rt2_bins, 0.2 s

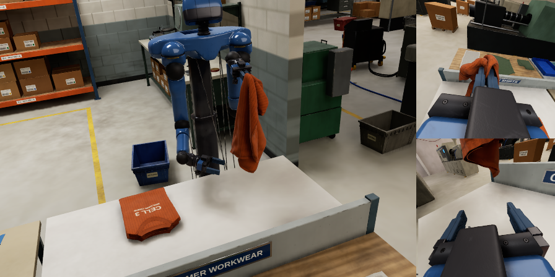R 503 -130 1015, 61 78 -18, 79 -62 0, 94. L 589 14 1514, 96 -8 -26, -9 -100 0, 9. Base. Camera 2053 -688 2022, -85 28 -45, 35 94 -8

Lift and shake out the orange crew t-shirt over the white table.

0 130 128 131 134 124 132 0 128 127 131 128 128 128 243 128 128 128
